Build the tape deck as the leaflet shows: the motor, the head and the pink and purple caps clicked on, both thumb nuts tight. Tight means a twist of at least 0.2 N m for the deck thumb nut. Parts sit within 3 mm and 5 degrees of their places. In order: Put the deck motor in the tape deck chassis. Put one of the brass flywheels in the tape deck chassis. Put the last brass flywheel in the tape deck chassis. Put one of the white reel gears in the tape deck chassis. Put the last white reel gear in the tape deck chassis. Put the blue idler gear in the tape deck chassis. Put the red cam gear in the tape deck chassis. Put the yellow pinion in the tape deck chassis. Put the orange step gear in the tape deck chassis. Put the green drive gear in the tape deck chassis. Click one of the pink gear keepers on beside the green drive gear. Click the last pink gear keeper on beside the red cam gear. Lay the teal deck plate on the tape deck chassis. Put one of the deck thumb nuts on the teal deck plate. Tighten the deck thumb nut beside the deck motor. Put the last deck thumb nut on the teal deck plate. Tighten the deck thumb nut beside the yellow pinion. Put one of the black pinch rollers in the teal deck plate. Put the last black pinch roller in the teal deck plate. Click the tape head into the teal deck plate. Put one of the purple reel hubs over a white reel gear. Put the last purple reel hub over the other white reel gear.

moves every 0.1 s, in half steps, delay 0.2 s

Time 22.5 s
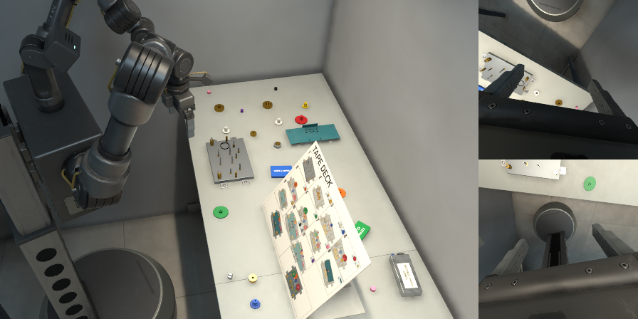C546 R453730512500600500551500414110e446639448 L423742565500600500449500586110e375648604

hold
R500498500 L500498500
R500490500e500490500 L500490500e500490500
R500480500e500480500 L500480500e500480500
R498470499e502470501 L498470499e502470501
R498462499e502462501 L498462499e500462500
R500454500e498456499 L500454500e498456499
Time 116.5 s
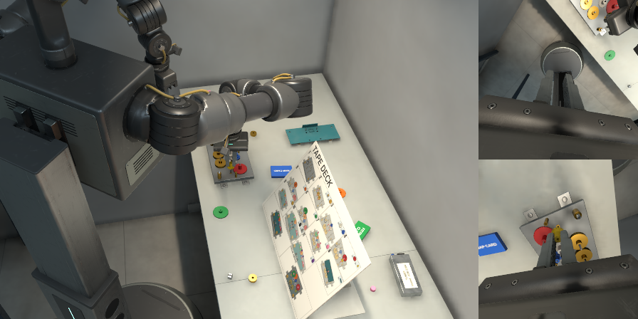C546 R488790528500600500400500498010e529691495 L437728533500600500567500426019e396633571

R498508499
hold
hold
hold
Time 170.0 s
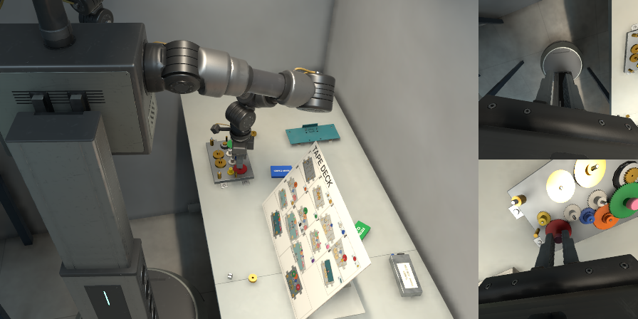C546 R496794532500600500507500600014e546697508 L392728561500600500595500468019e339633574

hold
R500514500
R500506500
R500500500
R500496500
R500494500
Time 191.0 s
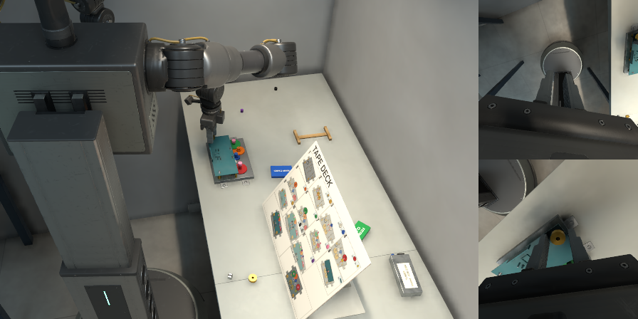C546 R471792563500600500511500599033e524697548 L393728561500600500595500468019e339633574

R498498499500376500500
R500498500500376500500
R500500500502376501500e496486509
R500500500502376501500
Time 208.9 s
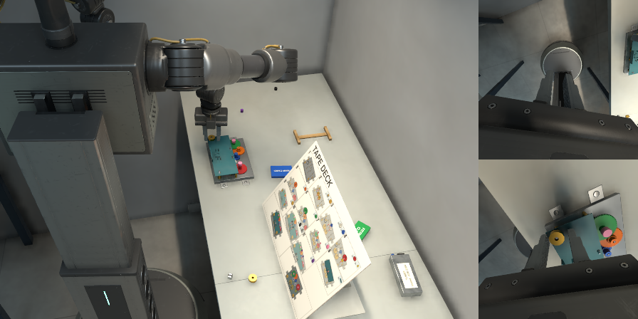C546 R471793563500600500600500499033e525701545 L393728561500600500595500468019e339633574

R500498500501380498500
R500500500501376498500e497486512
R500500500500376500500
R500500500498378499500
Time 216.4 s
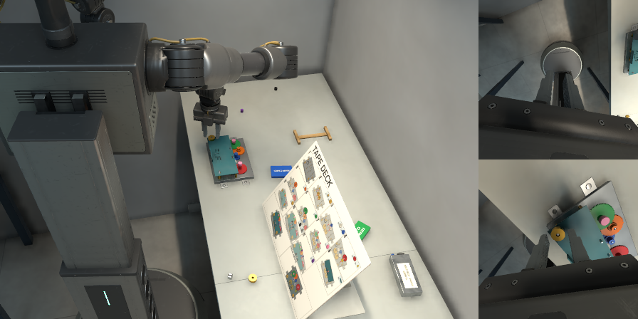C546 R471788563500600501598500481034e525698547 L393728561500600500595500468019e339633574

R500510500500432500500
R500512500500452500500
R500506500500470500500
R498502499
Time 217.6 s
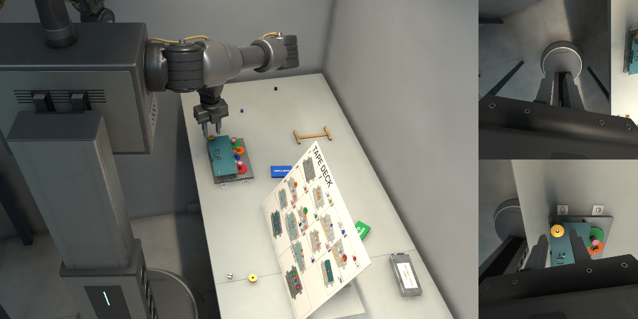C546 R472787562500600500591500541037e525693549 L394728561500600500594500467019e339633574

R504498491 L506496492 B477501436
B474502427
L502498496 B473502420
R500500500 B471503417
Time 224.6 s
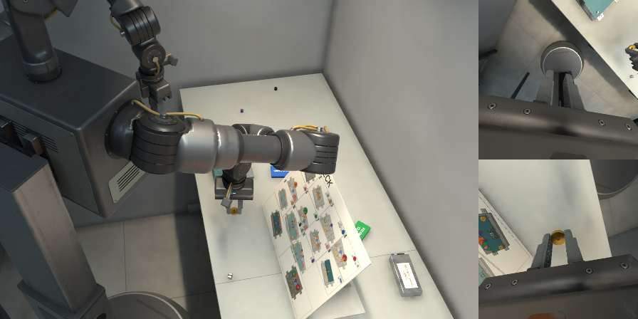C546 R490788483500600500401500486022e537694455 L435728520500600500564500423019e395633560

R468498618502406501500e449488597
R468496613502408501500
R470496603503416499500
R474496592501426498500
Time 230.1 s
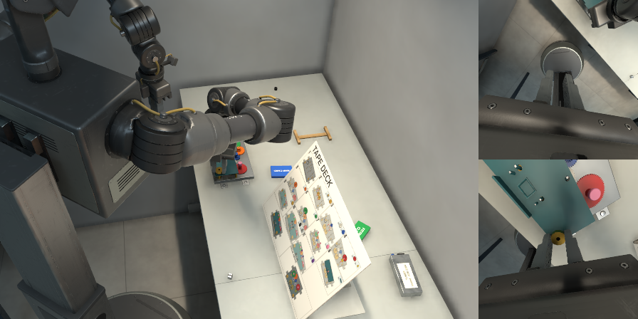C546 R479792523500600500596500472022e517700482 L434728521500600500564500423019e395633560

hold
hold
R500500500501492498500
R497500501501450498500
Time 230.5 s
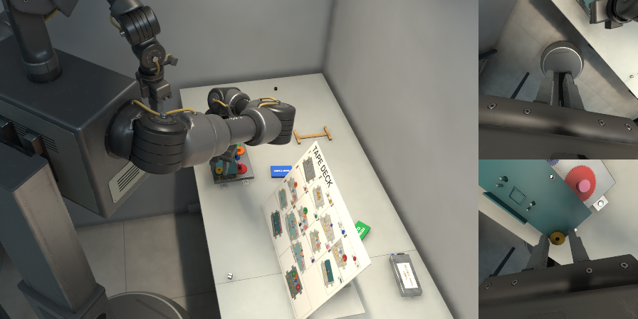C546 R479792522500600500592500461033e517701482 L435728520500600500564500423019e395633560

R497500501500404500500
R500498500500380500500e502470514
R500500500500378500500
R502498501500378500500
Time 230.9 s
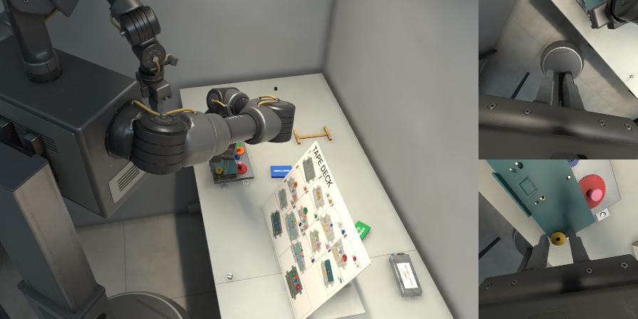C546 R479792522500600500600500506033e517698484 L434728520500600500564500423019e395633560

R500500500498376499500
R500500500498376499500e494468522
R500500500500376500500
R500498500500374500500
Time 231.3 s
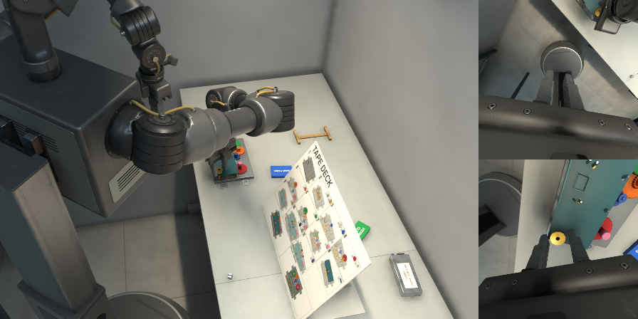C546 R479792522500600500567500574033e517694486 L435728520500600500564500423019e395633560

R498498499500376500500
R500498500500376500500e490468522
R500500500500378500500
R500500500498376499500e491480514
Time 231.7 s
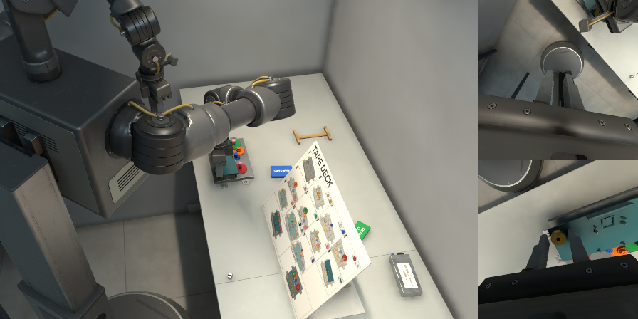C546 R479792523500600500483500599033e516687490 L435728520500600500564500423019e395633560

R498500499498374499500
R498500499500374500500e499496502
R500500500500376500500e505506494
R501500498500376500500
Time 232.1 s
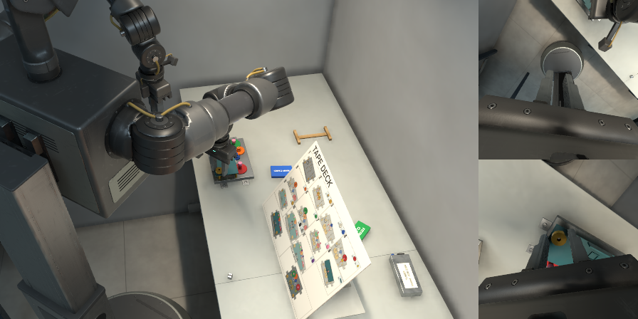C546 R479792522500600500412500548033e514682493 L435728521500600500564500423019e395633560

R500500500500376500500e500500500
R500498500500376500500e501504498
R500500500500376500500e501504498
R500500500500376500500e500500500
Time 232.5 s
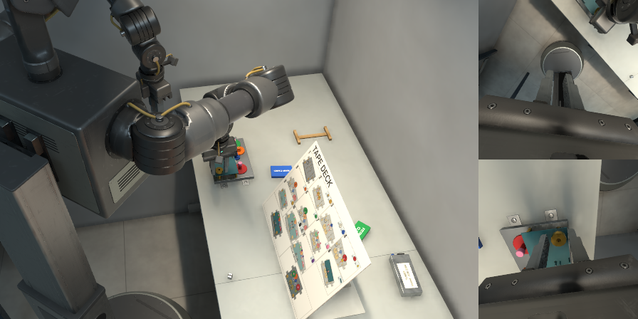C546 R479792522500600500408500461033e514682493 L435728520500600500564500423019e395633560

R500500500498378499500e500500500
R500500500498378499500e500500500
R500500500500384500467
R500500500500426500500
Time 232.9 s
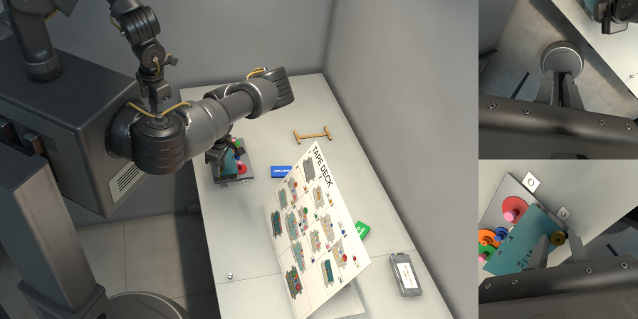C546 R479792522500600500472500404033e514683493 L435728520500600500564500423019e395633560

R500498500500470500500
hold
hold
hold
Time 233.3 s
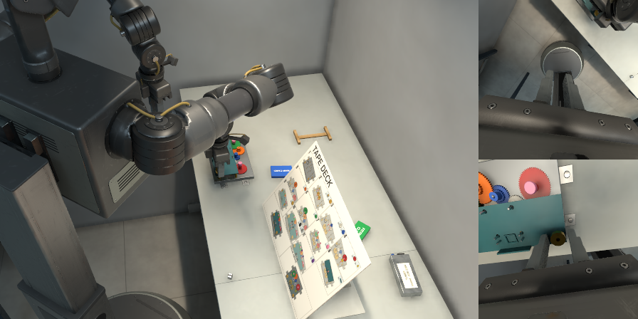C546 R479792523500600500528500404032e514681494 L434728520500600500564500423019e395633560

hold
hold
R501500498500550500500
R501500498500600500500
R501500498500622500500
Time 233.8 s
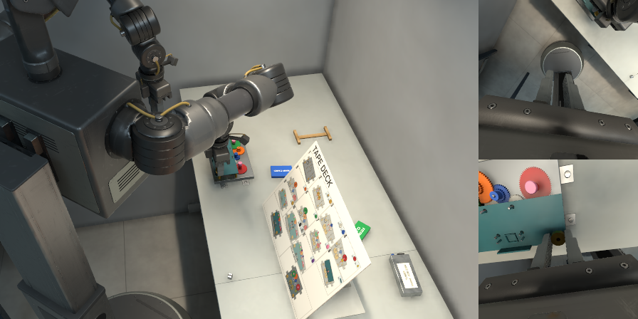C546 R479792523500600500524500403023e514682493 L434728521500600500564500423019e395633560

R499500497500624500500
R501500498500624500500
R501500498500624500500
R500500500502622501500
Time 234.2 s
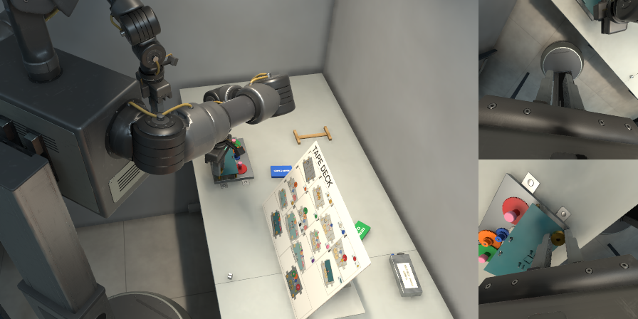C546 R479792523500600500450500413022e516687490 L435728521500600500564500423019e395633560

R500500500502624501500
R500500500500624500500
R501500498500624500500
R501500498500624500500e500524487
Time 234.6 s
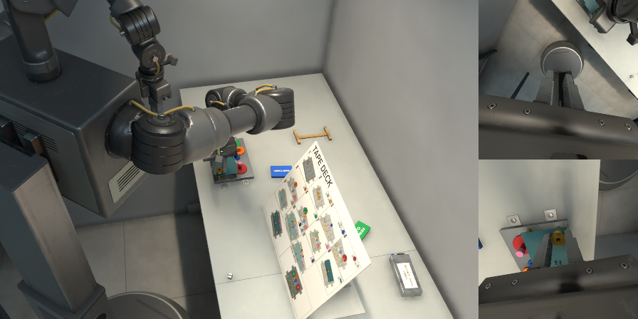C546 R479792523500600500401500484022e517694486 L434728521500600500564500423019e395633560

R501500498500624500500
R501500498500626500500e499506497
R501500498500624500500e499498502
R501500498500624500500e501496503
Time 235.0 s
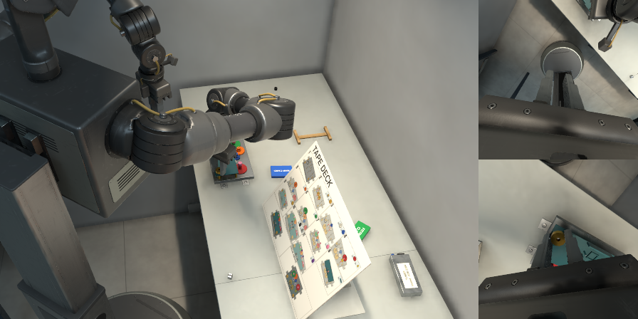C546 R478792523500600500426500567022e517699483 L434728521500600500564500423019e395633560

R501500498500624500500e501502498
R501500498500624500500e500500500
R501500498500624500500e501500498
R501500498500624500500e500500500
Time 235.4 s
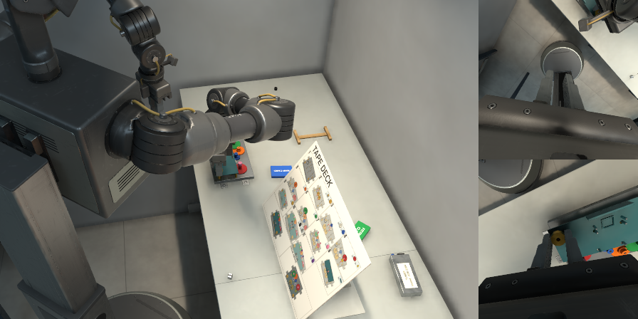C546 R478792523500600500507500600022e517699483 L434728521500600500564500423019e395633560

R502500496500624500500e501496503
R502500496500624500500e500500500
R502500496500624500500e500500500
R502500496500624500500e498504499
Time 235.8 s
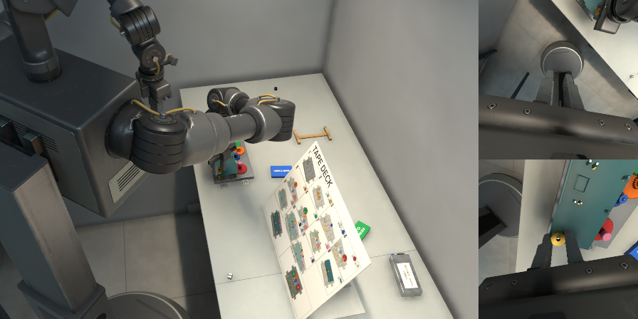C546 R478792523500600500588500547022e517699483 L434728521500600500564500423019e395633560

R502500496500616500500
R502500496500572500500
R502500496500530500511
hold
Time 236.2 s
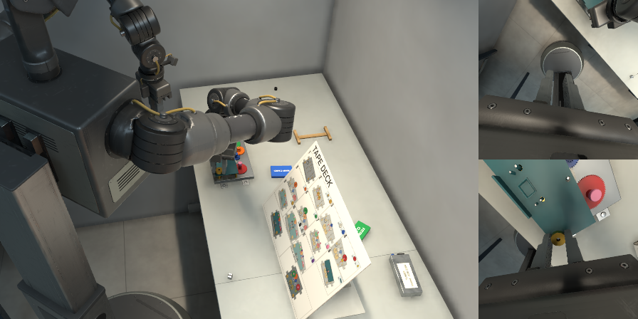C546 R479792523500600500594500466022e517701482 L434728521500600500564500423019e395633560

hold
hold
hold
hold
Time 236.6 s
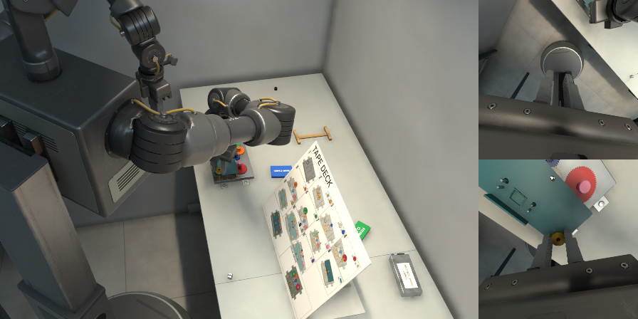C546 R479792523500600500592500460022e517701482 L434728521500600500564500423019e395633560

R498500499
hold
R497500501500490500500
R497500501500448500500e502482510
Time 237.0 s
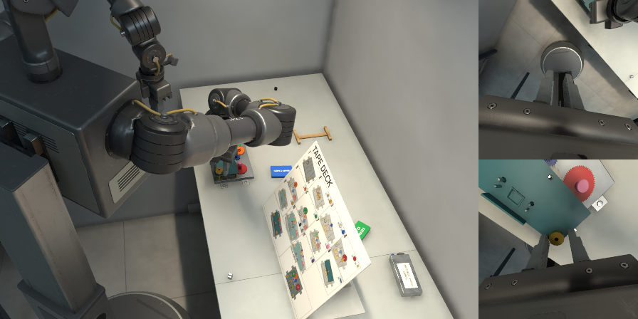C546 R479792522500600500592500460033e517701481 L435728520500600500564500423019e395633560

R499500502500404500500
R500498500500380500500
R501500498500378500500
R501500498498376499500e498470517
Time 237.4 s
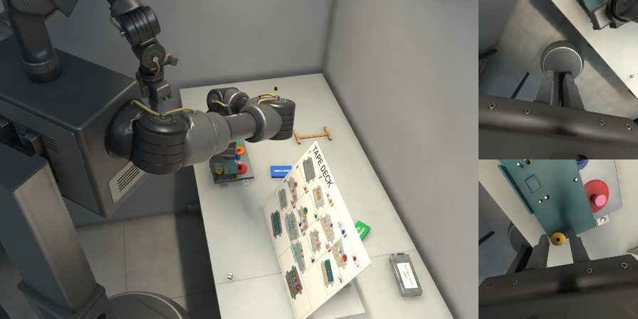C546 R479793523500600500599500516033e517697484 L435728520500600500564500423019e395633560

R500500500500376500500
R499498502500376500500
R498498499500376500500e492470521
R498498499500376500500
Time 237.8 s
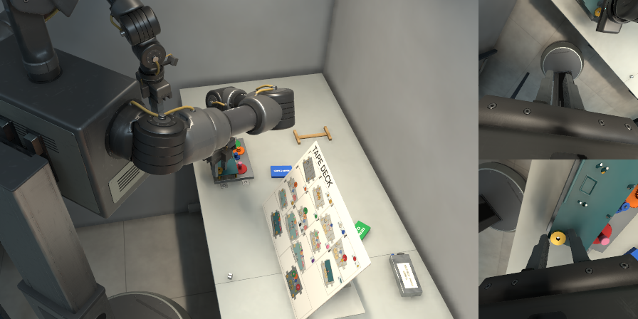C546 R479793522500600500558500581033e517693486 L435728520500600500564500423019e395633560

R500500500500376500500
R500500500500376500500e490468520
R500500500501378498500
R500500500501376498500e492484512
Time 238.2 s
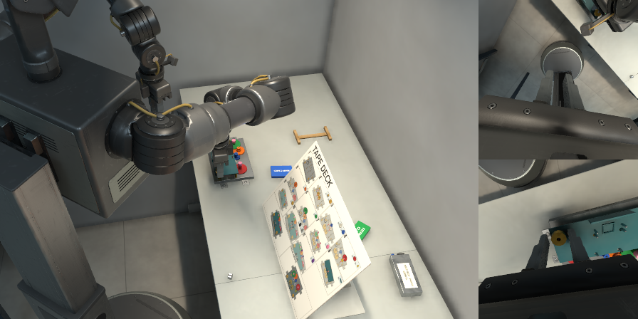C546 R479793522500600500472500596033e516687490 L435728520500600500564500423019e395633560

R500500500500376500500e500500500
R501498498498378499500e500498500
R501500498498376499500e500500500
R500500500500376500500e500502500
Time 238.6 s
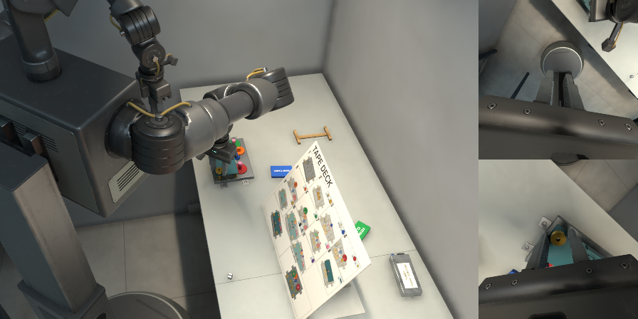C546 R479792522500600500404500528033e514683492 L434728520500600500564500423019e395633560

R500500500500376500500e500502500
R500498500500378500500e500500500
R498500499500376500500e500500500
R500500500500376500500e500500500
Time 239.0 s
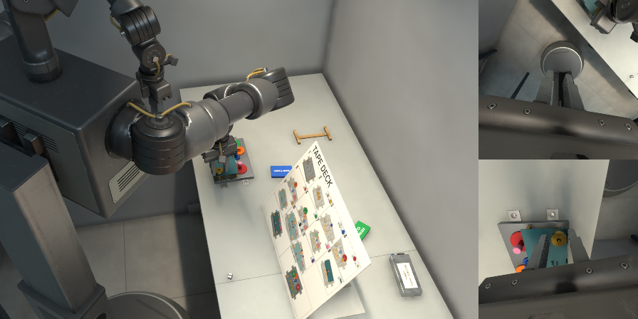C546 R479792522500600500412500452033e514683492 L435728520500600500564500423019e395633560

R500500500500374500500e500500500
R500500500498376499500e499496502
R500500500498384499467
R500498500500426500500
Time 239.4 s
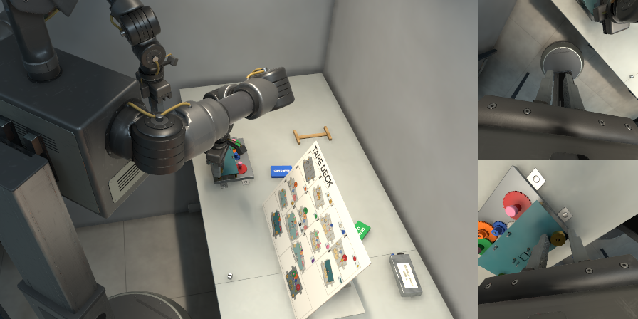C546 R479793522500600500484500401033e514683492 L435728520500600500564500423019e395633560

R500498500500472500500
hold
hold
hold
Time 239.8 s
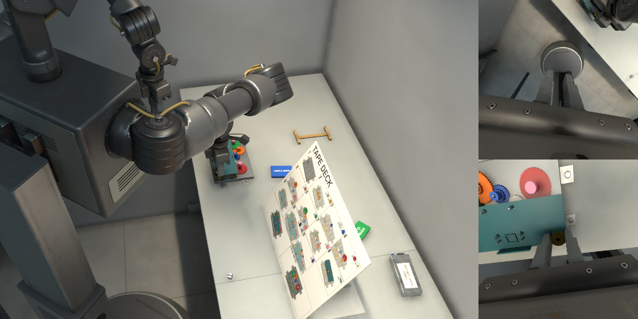C546 R479792523500600500528500404023e513681494 L434728521500600500564500423019e395633560

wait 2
R499500497500550500500
R499500497500600500500
R499500497499624502500
R499500497502626501500
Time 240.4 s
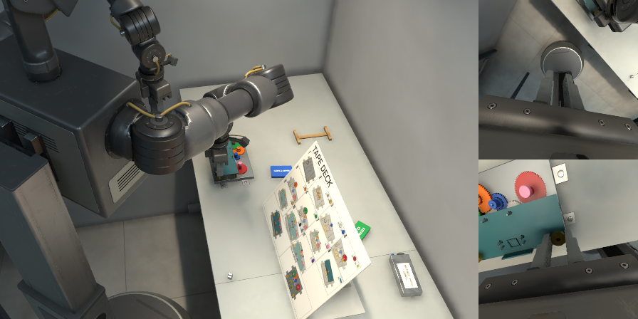C546 R479792523501600500505500400023e514682493 L434728521500600500564500423019e395633560

R501500498500626500500
R501500498500626500500
R501500498500626500500
R501500498502626501500
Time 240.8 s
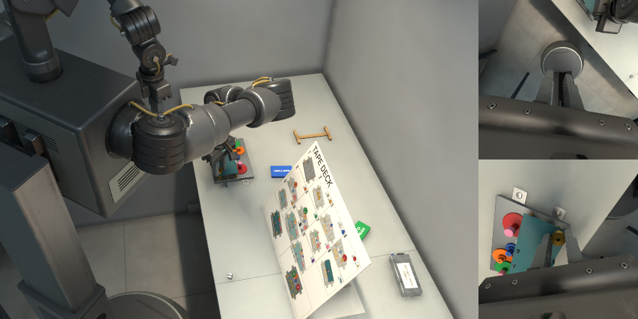C546 R479792523500600500418500443023e516690488 L435728521500600500564500423019e395633560

R501500498502624501500e502524486
R501500498500624500500
R501500498500626500500
R501500498500626500500
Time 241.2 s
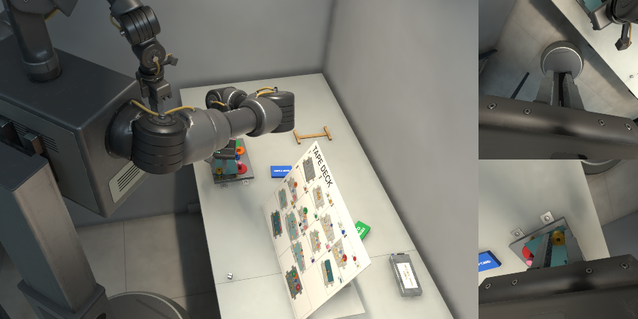C546 R478792523500600500401500517023e517695485 L435728521500600500564500423019e395633560

R501500498500626500500e501510494
R501500498500624500500
R501500498500624500500e501500498
R501500498500624500500e501500498
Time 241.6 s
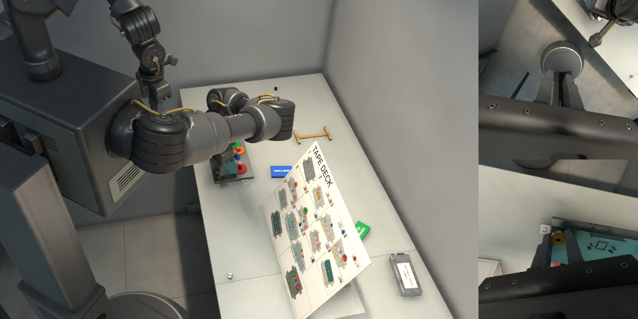C546 R478792523500600500453500588023e517699483 L434728521500600500564500423019e395633560

R501500498500624500500e501494503
R501500498500624500500e501502498
R501500498500626500500e502498501
R502500496500624500500e502498501
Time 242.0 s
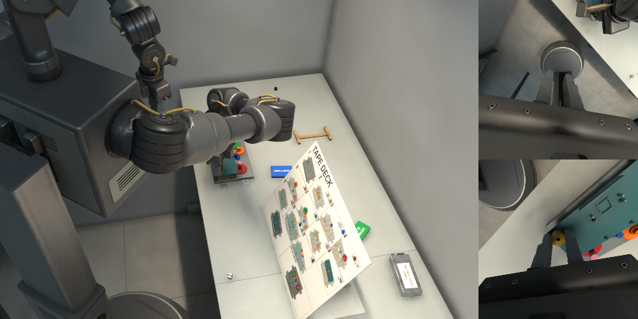C546 R478793523500600500539500592022e517699483 L434728521500600500564500423019e395633560

R502500496500624500500e502496501
R502500496500624500500e501500498
R502500496500624500500e500500500
R502500496500616500500
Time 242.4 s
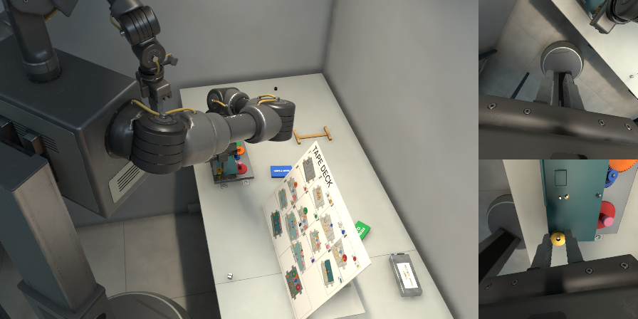C546 R479793523500600500599500515022e517699483 L434728521500600500564500423019e395633560

R501500498500574500500
R501500498500530500511
hold
hold
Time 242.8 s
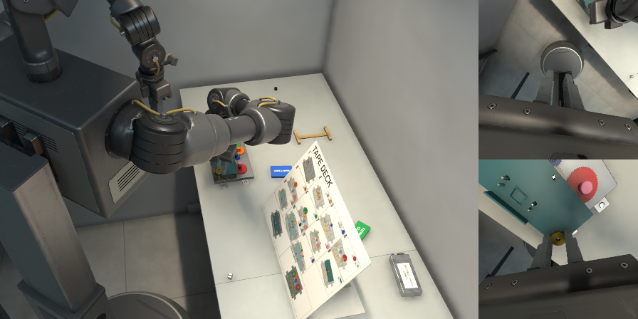C546 R479793523500600500592500460023e517701482 L434728521500600500564500423019e395633560

R498500499
R498500499500492500500
R500500500500450500500e501484507
R499500502500404500500
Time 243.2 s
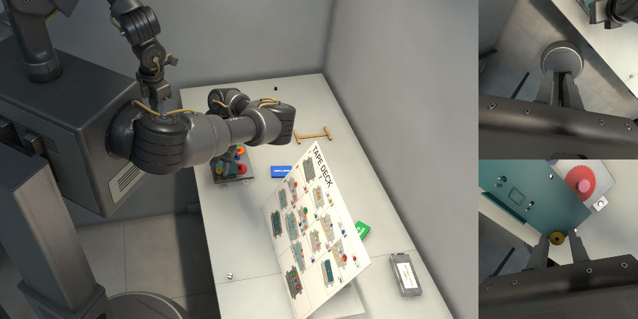C546 R479793522500600500592500461033e517701482 L435728520500600500564500423019e395633560

R499498502500380500500
R498500499500376500500e500470518
R500498500500376500500
R500500500500376500500
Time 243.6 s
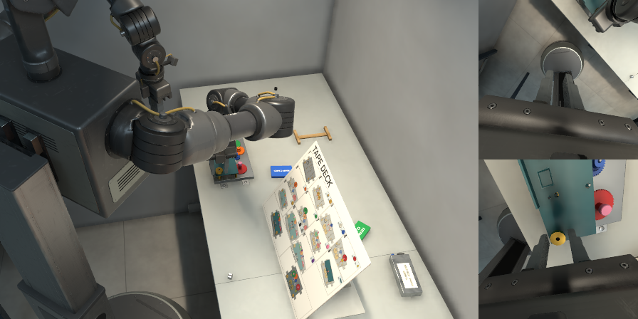C546 R479793522500600500596500527033e517697484 L435728520500600500564500423019e395633560

R500500500498376499500
R500500500498376499500e492468521
R500498500500376500500
R500498500500376500500
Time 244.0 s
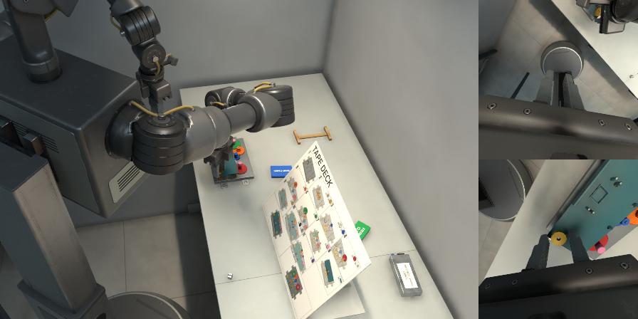C546 R479793522500600500528500596033e516690489 L435728520500600500564500423019e395633560

R498500499500376500500e490468520
R500500500500376500500
R500500500500376500500e497484507
R498498499500378500500e502504496
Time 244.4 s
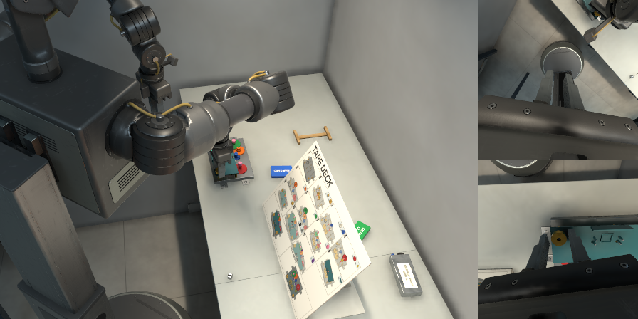C546 R479793522500600500442500581033e514683493 L435728520500600500564500423019e395633560

R500500500500376500500
R501500498500376500500e500500500
R500500500500374500500e501506498
R500500500500378500500e500502500
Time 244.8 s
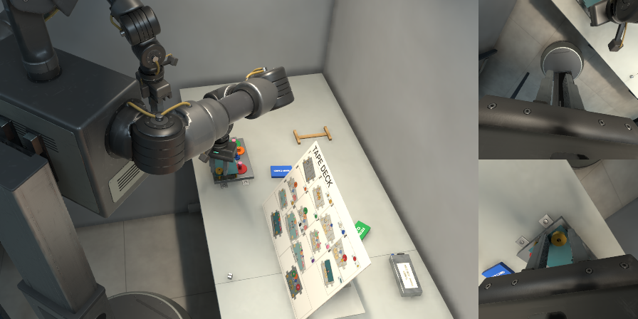C546 R479793522500600500401500516033e514683493 L435728520500600500564500423019e395633560

R500500500500376500500e500500500
R500498500500374500500e500502500
R500500500500374500500e499498502
R500500500500376500500e500500500
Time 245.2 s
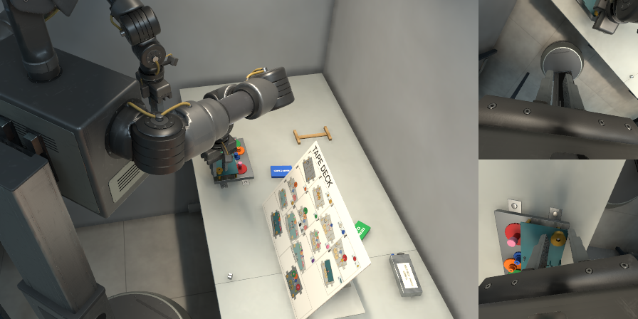C546 R479793522500600500433500425033e514683492 L435728520500600500564500423019e395633560

R500500500500376500500
R500500500500384500467
R500498500500424500500
hold
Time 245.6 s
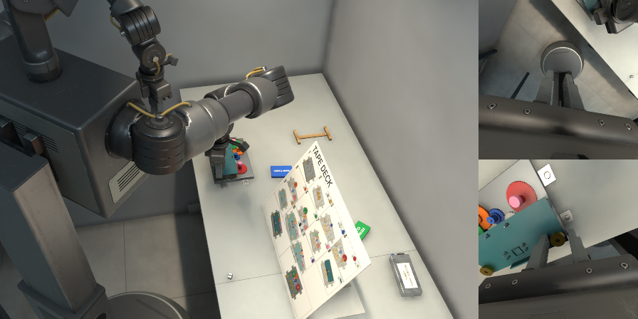C546 R479793522500600500505500400033e514682493 L435728520500600500564500423019e395633560

R499500497
R499500497500500500500
hold
hold
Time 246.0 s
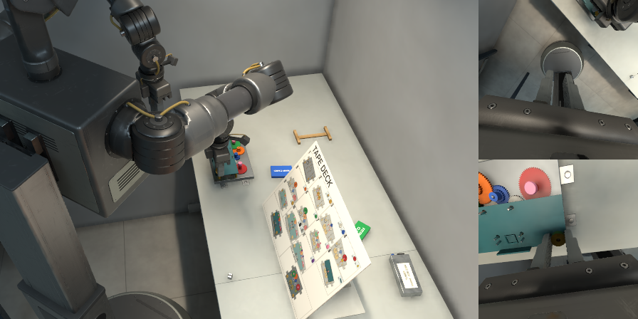C546 R479793523500600500527500404023e513680494 L434728521500600500564500423019e395633560

hold
R499500497500550500500
R499498497500600500500
R499498497500624500500
R499498497500626500500
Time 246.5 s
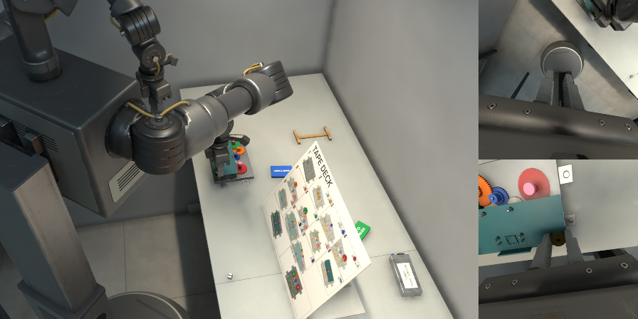C546 R479793523500600500516500401023e513681494 L434728521500600500564500423019e395633560

R499498497500626500500
R499498497500626500500
R499498497502624501500
R499498497502624501500
